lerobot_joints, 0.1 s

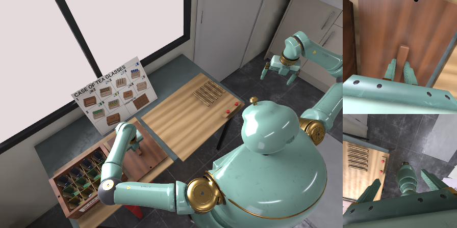R joints 140 78 -98 122 -124 147 -143, 341 -361 317, 1 0 -100, -74 -67 -1, 110. L joints 98 62 -106 97 113 -88 71, 488 369 44, 1 0 -100, 19 -98 1, 22. Torso joints 302. Base. Camera 7 353 1066, 48 -22 -85, -48 -87 -5
{"right_j1.pos": 140.4, "right_j2.pos": 77.8, "right_j3.pos": -97.8, "right_j4.pos": 121.7, "right_j5.pos": -123.5, "right_j6.pos": 147.0, "right_j7.pos": -143.0, "right_grip.pos": 100, "left_j1.pos": 98.2, "left_j2.pos": 62.3, "left_j3.pos": -105.7, "left_j4.pos": 97.1, "left_j5.pos": 113.5, "left_j6.pos": -87.7, "left_j7.pos": 71.4, "left_grip.pos": 20, "t1.pos": 302.5, "forward.pos": 0.0, "left.pos": 0.0, "turn_left.pos": 0.0}

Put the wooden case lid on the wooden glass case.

{"right_j1.pos": 140.5, "right_j2.pos": 77.8, "right_j3.pos": -97.9, "right_j4.pos": 121.8, "right_j5.pos": -123.6, "right_j6.pos": 147.1, "right_j7.pos": -143.1, "right_grip.pos": 100, "left_j1.pos": 99.4, "left_j2.pos": 62.9, "left_j3.pos": -105.4, "left_j4.pos": 97.9, "left_j5.pos": 114.5, "left_j6.pos": -89.1, "left_j7.pos": 72.1, "left_grip.pos": 0, "t1.pos": 302.5, "forward.pos": 0.0, "left.pos": 0.1, "turn_left.pos": 0.0}
